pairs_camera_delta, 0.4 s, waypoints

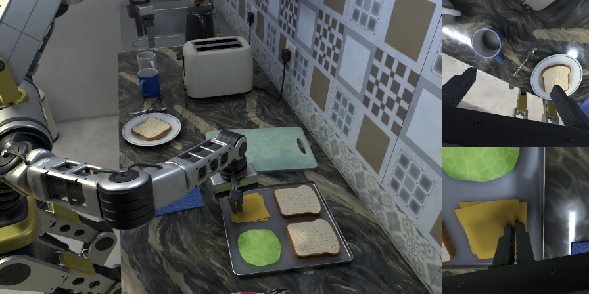R 41 157 940, 9 77 63, -96 23 -15, 5. L -258 -375 1240, 1 79 61, 48 53 -70, 110. Base. Camera 718, -1 -79 -61

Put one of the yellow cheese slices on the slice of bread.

R: position x=+8 y=-62 z=-43 rotation rx=+1.4 ry=+2.8 rz=-4.5 grip=-1 | L: position x=+1 y=+0 z=+0 | base forward=+0 left=+0 turn_left=+0.0
